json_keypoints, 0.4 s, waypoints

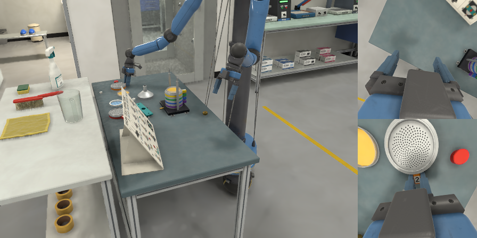R 456 -603 18, 25 -4 -97, -16 -99 0, 17. L 548 317 225, 43 -6 -90, -14 -99 0, 93. Base. Camera 1663 1077 822, -63 -61 -48, -68 73 -2
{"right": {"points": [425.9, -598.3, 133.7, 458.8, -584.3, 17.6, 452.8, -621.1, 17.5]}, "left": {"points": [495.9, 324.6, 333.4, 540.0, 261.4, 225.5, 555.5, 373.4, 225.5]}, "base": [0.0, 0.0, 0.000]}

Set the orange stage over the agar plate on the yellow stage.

{"right": {"points": [425.1, -593.2, 158.3, 456.7, -588.2, 42.2, 453.1, -608.1, 42.1]}, "left": {"points": [495.8, 325.0, 333.4, 539.9, 261.3, 225.4, 555.6, 374.2, 225.4]}, "base": [0.1, 0.1, 0.000]}
